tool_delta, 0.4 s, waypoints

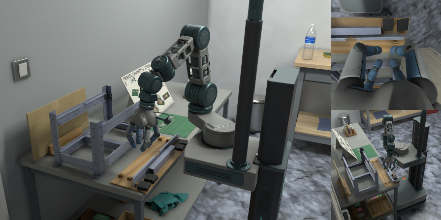R -89 639 1210, -14 99 -1, -93 -14 -34, 36, tips 0 -28 157, 28 0 158, 0 27 157, -28 0 158. Base. Camera 791, 1 38 93, 100 -1 0

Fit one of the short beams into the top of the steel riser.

R530499557516504501501t500501500i501500500m500500500r499500500 B500500500
